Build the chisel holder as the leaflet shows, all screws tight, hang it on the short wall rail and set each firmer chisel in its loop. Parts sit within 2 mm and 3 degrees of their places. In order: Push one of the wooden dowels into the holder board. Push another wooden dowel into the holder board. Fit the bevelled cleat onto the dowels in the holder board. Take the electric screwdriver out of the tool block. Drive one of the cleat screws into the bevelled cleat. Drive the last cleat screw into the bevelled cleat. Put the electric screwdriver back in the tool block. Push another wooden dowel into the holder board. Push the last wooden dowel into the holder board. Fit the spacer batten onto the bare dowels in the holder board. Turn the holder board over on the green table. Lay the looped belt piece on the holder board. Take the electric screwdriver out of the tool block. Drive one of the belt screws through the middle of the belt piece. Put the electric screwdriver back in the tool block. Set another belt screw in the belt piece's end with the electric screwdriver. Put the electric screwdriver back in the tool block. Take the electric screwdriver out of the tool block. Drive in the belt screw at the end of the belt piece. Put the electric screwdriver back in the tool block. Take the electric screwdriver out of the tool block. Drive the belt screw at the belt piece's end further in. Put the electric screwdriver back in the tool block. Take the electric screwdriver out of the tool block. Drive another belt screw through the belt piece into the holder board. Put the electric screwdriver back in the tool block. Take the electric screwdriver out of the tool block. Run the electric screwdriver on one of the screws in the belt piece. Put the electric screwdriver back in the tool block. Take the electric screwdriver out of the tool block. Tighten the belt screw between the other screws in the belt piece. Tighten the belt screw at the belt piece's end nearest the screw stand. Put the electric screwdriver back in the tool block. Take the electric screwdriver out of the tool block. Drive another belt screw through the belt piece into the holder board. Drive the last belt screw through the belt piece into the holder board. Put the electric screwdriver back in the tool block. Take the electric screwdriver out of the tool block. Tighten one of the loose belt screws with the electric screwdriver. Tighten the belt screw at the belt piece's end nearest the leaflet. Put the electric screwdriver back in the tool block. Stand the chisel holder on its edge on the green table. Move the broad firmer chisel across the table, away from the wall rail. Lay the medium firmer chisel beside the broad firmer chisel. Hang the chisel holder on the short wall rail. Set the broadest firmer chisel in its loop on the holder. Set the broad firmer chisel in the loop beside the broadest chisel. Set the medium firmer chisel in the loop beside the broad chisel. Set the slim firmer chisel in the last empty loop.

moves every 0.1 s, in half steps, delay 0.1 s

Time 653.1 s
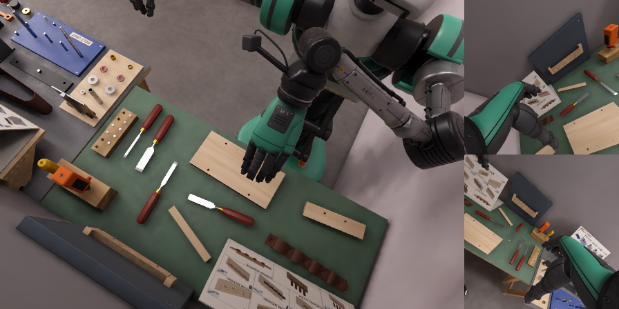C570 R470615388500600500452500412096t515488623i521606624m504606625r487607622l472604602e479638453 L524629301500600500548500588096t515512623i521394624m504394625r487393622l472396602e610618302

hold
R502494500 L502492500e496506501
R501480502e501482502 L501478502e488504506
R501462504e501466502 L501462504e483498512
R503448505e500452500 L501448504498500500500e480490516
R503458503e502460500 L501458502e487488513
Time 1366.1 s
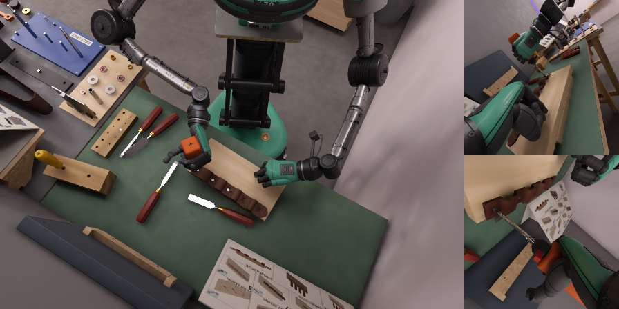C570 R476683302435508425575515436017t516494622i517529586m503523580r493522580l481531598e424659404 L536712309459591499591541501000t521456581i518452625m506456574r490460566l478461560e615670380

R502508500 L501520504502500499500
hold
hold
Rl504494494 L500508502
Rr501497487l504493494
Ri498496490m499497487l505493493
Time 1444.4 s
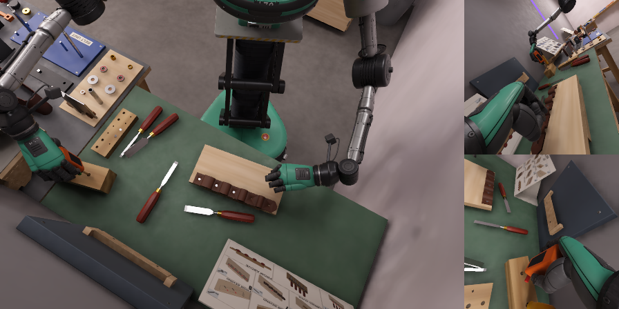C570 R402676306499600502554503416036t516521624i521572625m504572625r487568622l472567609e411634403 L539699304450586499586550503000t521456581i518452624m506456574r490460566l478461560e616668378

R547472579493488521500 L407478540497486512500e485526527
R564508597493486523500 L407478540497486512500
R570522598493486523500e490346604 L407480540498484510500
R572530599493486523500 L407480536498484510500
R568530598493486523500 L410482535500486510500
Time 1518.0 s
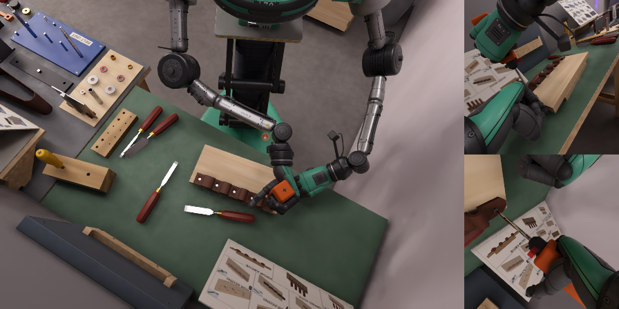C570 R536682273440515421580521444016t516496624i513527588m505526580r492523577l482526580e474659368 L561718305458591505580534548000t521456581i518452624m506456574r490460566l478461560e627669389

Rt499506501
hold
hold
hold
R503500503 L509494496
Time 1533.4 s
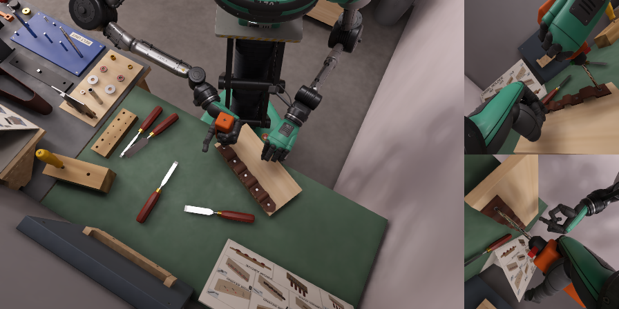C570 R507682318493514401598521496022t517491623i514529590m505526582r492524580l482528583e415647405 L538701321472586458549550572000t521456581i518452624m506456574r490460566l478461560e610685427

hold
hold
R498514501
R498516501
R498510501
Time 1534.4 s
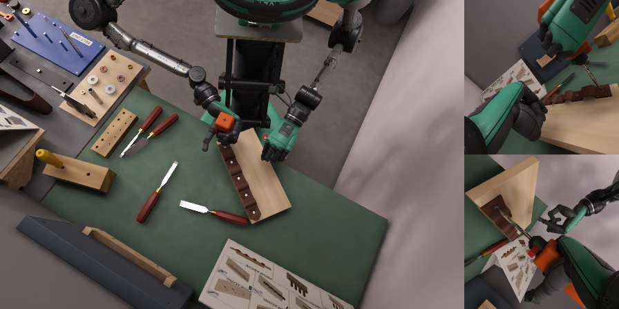C570 R507682319492515401598521496023t516489622i514529590m505526582r492524580l482528583e415647405 L538701321472586458549550572000t521456581i518452624m506456574r490460566l478461560e610685427

hold
hold
R499496498
R499492498
R499488498
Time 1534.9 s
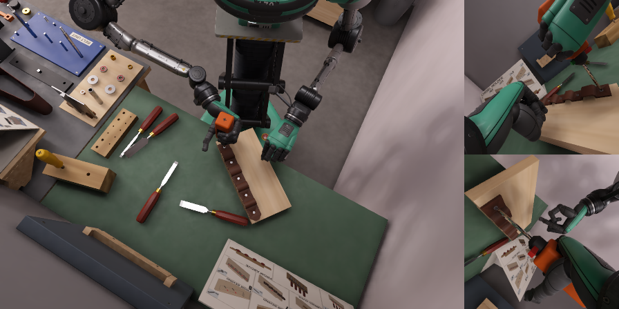C570 R507682319492514401598522495022t517490623i514529590m505526582r492524580l482528583e415647405 L538701321472586458549550572000t521456581i518452624m506456574r490460566l478461560e610685427

R496480499
R484454496500502502500
R467430492500504500500
R435442487500510500500
R408472481500514500500
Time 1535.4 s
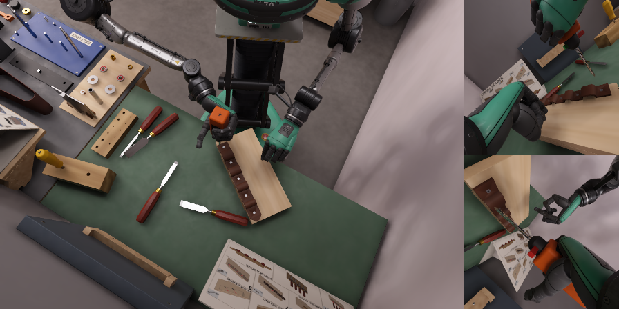C570 R502671317490513401597522493021t517491623i514529590m505526582r492524580l482528583e412641406 L538701320472586458549550572000t521456581i518452624m506456574r490460566l478461560e610685427

R394490478500516500500
R391494475500516500500
R391496475502516500500
R391496475502518500500
R390496477500518500500
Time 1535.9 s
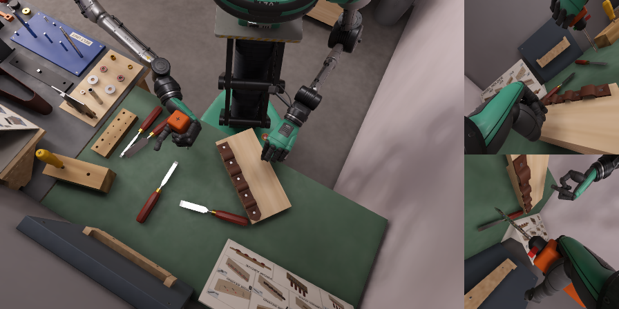C570 R473669311476513404595522479023t516490622i514529590m505526582r492524580l482528583e406628417 L538701320472586458549550572000t521456581i518452624m506456574r490460566l478461560e610685427

R390498477500516500500
R390498477500516500500
R392496477502518500500
R392496477502518500500
R391496475500518500500
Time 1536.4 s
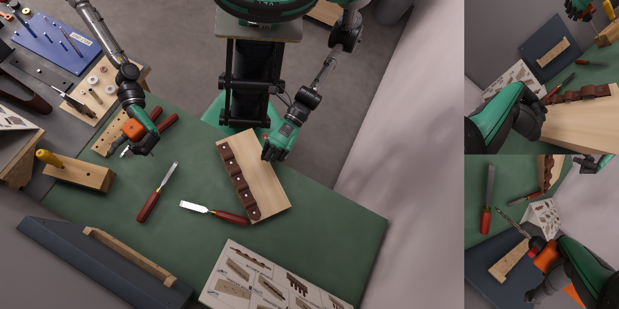C570 R444669305462513409591522465023t516489622i514529590m505526582r492524580l482528583e405619424 L538701320472587458549550572000t521456581i518452624m506456574r490460566l478461560e610685427

R390496477500516500500
R388494476502516500500
R390494477502516500500
R393494475500518498500
R393496475500518498500
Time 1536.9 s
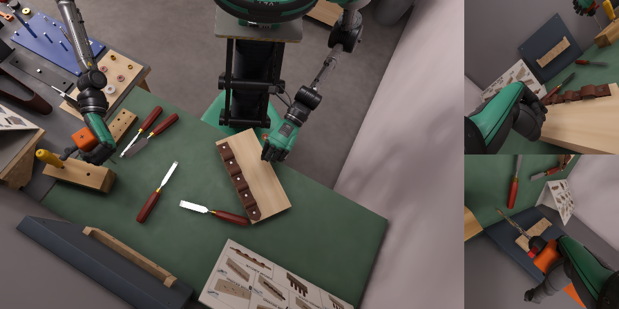C570 R415668299449513415585522452022t517490623i514529590m505526582r492524580l482528583e404617425 L538701320472586458549550572000t521456581i518452624m506456574r490460566l478461560e610685427

R397498476502516500500
R418514483502512500500
R445528489500508500500
R474524498
R492508500
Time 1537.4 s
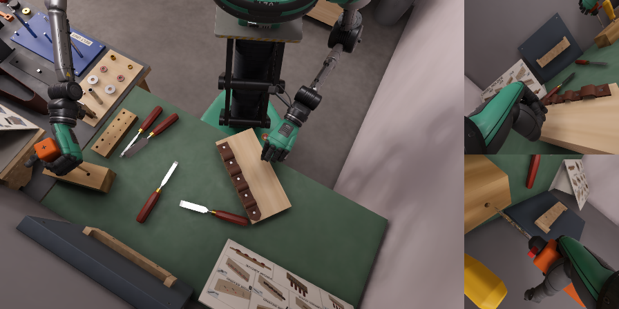C570 R394671294440513421579522443022t517491623i514529590m505526582r492524580l482528583e405621422 L538702320472587458549550572000t521456581i518452624m506456574r490460566l478461560e610685427

R500498502
R500498502502502499500
hold
hold
R502498500
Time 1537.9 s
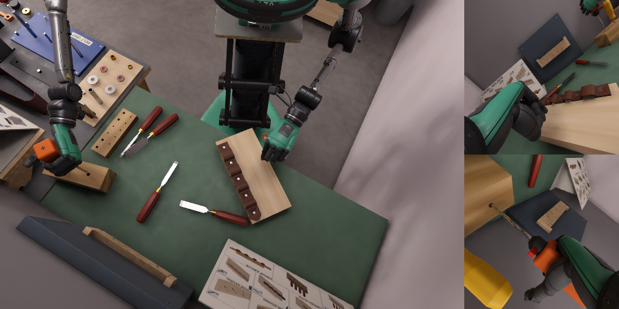C570 R393672294439513422579522442023t516490622i514529590m505526582r492524580l482528583e405622421 L538701320472587458549550572000t521456581i518452624m506456574r490460566l478461560e610685427

hold
hold
R500506500
R500514498
R500518498
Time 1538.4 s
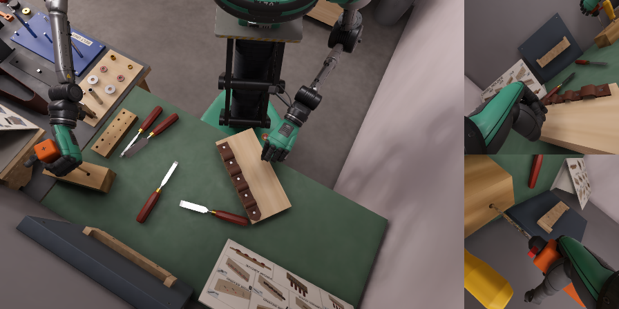C570 R393673294439513422579522442024t516489622i514529590m505526582r492524580l482528583e405622421 L538701320472586458549550572000t521456581i518452624m506456574r490460566l478461560e610685427

R498514500
R500508500
hold
hold
R500498502
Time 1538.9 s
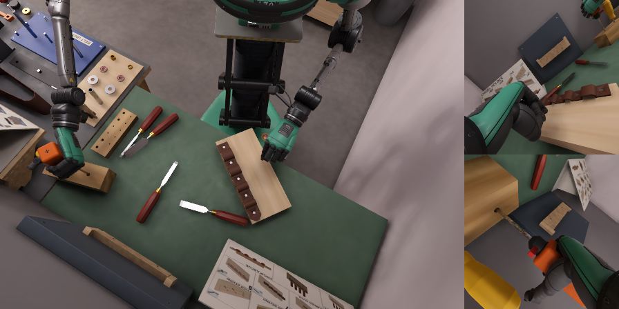C570 R393676294439513422579522442022t517490623i514529590m505526582r492524580l482528583e405624420 L538701320472587458549550572000t521456581i518452624m506456574r490460566l478461560e610685427

hold
hold
R500520502
R501540502e503514486
R502552500
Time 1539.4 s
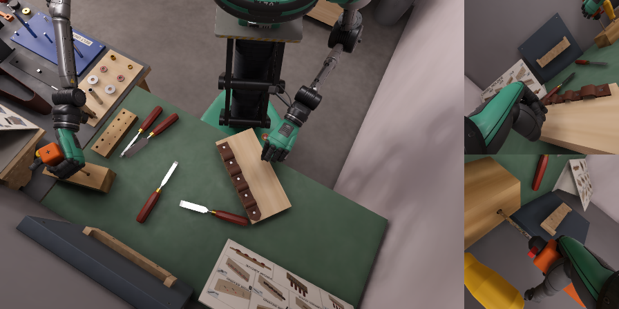C570 R393678294439513422579522442022t517491623i514529590m505526582r492524580l482528583e405625420 L538701321472586458549550572000t521456581i518452624m506456574r490460566l478461560e610685427

R502546500
R501534502
R500518502
R500510502
R500510502
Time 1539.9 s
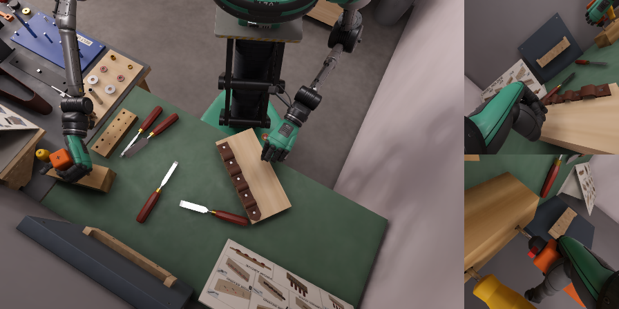C570 R393688294439513422579522442023t516490622i514529590m505526582r492524580l482528583e407629417 L538702320472587459549550572000t521456581i518452624m506456574r490460566l478461560e610685427

hold
hold
hold
hold
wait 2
R504498493
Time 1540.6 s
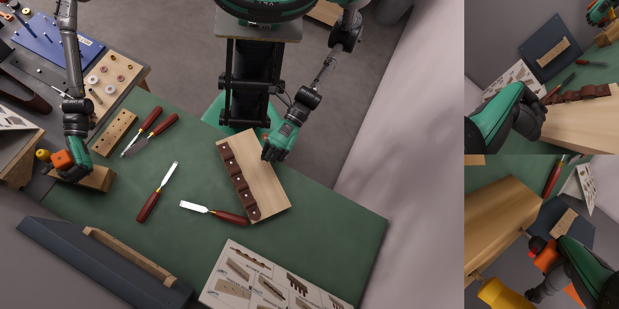C570 R393689294439513422579522442022t517491623i514529590m505526582r492524580l482528583e407630416 L538702320472587458549550572000t521456581i518452624m506456574r490460566l478461560e610685427

R506498483
R507496477
R508496475
R508496475
R505496477
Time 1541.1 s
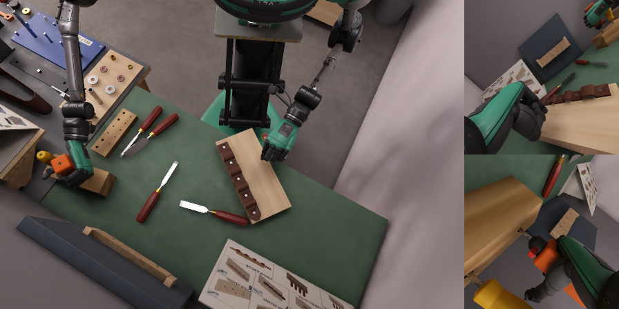C570 R394689290439513422579522443022t517490623i514529590m505526582r492524580l482528583e408632414 L538701321472587458549550572000t521456581i518452624m506456574r490460566l478461560e610685427

R507496477
R507496477
R507496477
R505498479
R503498486
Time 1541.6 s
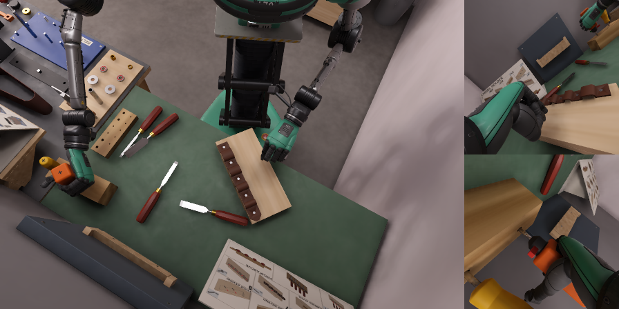C570 R396689284439513422579522443024t516489622i514529590m505526582r492524580l482528583e410636409 L538701321472587458549550572000t521456581i518452624m506456574r490460566l478461560e610685427

hold
hold
hold
hold
R500500500
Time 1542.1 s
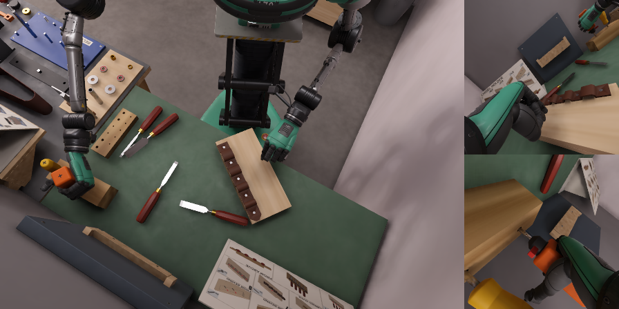C570 R396689282439514422579522443023t517490623i514529590m505526582r492524580l482528583e410636408 L538701321472587458549550572000t521456581i518452624m506456574r490460566l478461560e610685427

R500502502
R499502504
hold
hold
hold
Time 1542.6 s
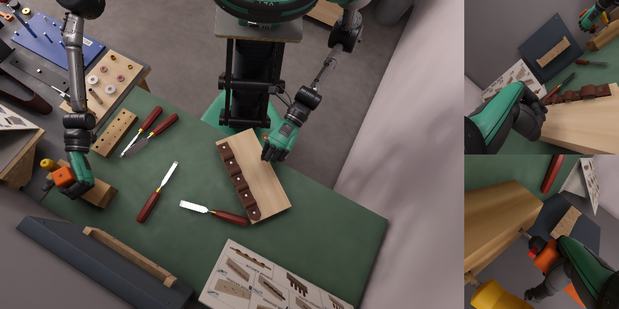C570 R396690283439513422579522443022t517491623i514529590m505526582r492524580l482528583e410637408 L538702320472587459549550572000t521456581i518452624m506456574r490460566l478461560e610685427

hold
hold
Ri501501506m500504511r499506512l500508510
Ri504508512m500506513l499508510
R502498500i505508511m500507513r498507513l499509510
Ri504510510m500509512r498509512l500511509
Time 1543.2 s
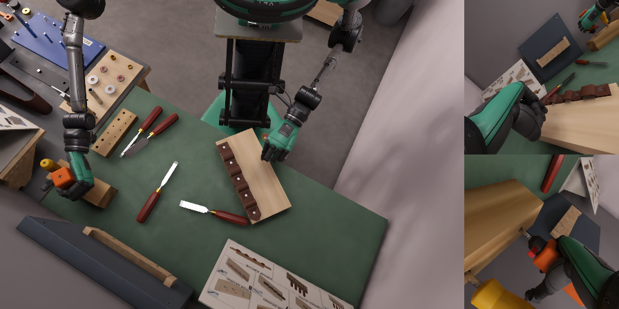C570 R396689283439513422579521442027t516491623i518536601m505531593r491529591l479534592e410637408 L538702320472587458549550572000t521456581i518452624m506456574r490460566l478461560e610685427

Ri503512510m500510512r499510512l501512508
Ri503513509m500511511r500511511l501513507
Ri505513508m500512511r500512510l500513506
Ri506514506m500513510r500513509l500511505
Ri508514505m500514509r499514508l500509503
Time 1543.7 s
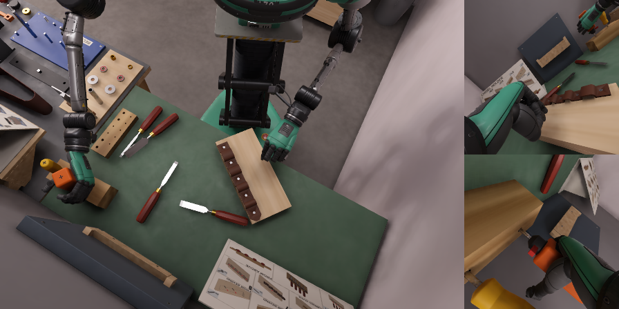C570 R396689283439513422579522442041t515496624i524556616m505548611r490546609l478553604e410637408 L538701321472586458549550572000t521456581i518452624m506456574r490460566l478461560e610685427

Ri509514504m501515508r499515507l500506503
Ri501510503m501515507r499515506l501505502
Ri498508503m500516506r499516505l501504502
Ri495501502m498501503r499501503l496505501
Ri495509502m498512502r499513502l496515501
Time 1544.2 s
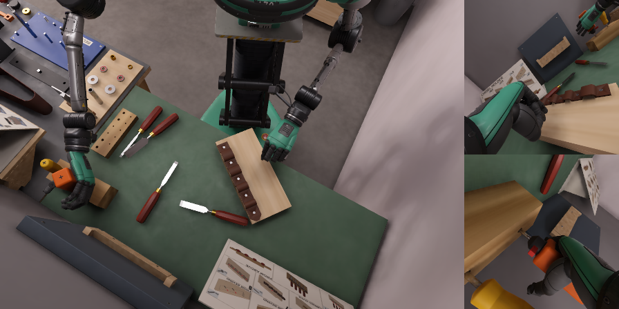C570 R396689283439514422579522443059t515500625i530575623m505572624r488570620l478563609e410636409 L538701321472586458549550572000t521456581i518452624m506456574r490460566l478461560e610685427

Ri495510502m499515502r500517502l498514501
Ri494510501
Ri496507501m500511500r500512500l500506500
Ri497506501l500505500
Rl500505500
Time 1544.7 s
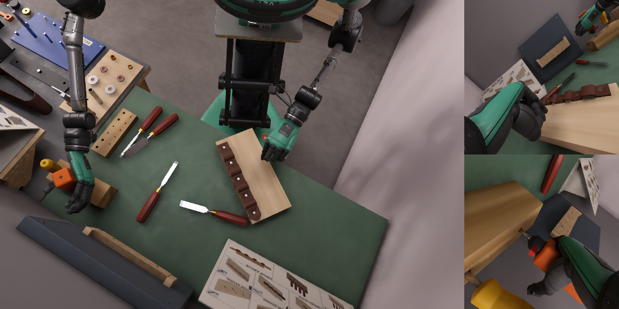C570 R396689283439513422579522443073t515500625i522588625m504588626r488589622l475580610e410636408 L538701321472586458549550572000t521456581i518452624m506456574r490460566l478461560e610685427

Rl500504500
Rl499505500
Rl499505499
Rl498506498
Rl499505498
Rl499503499
R500500500498500500500i500503500m500503500r500503500l500504499
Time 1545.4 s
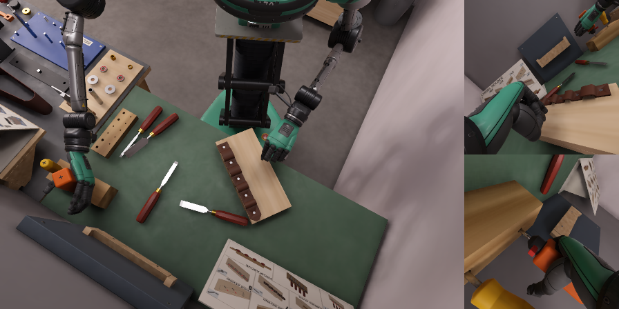C570 R396689283439513422579522443076t515500625i521591626m504590626r488591622l473591608e410636408 L538701321472586458549550572000t521456581i518452624m506456574r490460566l478461560e610685427

R501498504496504499500
R502498509497508497500t500501500
R503496513495510497500t500501499
R503494515495510497500
R503496515495510497500
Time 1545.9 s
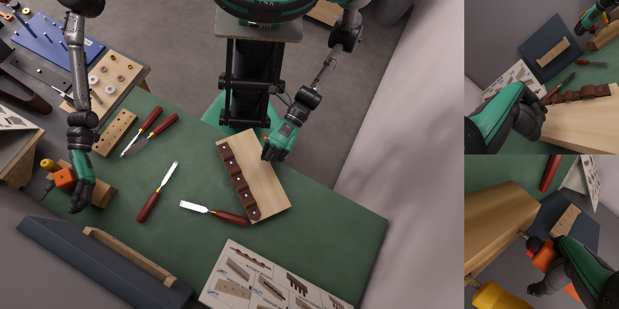C570 R396689284436512424577519438078t515501625i521593626m504593626r488594622l472595607e410637410 L538701320472586458549550572000t521456581i518452624m506456574r490460566l478461560e610685427

R501496513497510497500t500499500
R501498513497510497500
R501498513495510497500
R502498509
hold
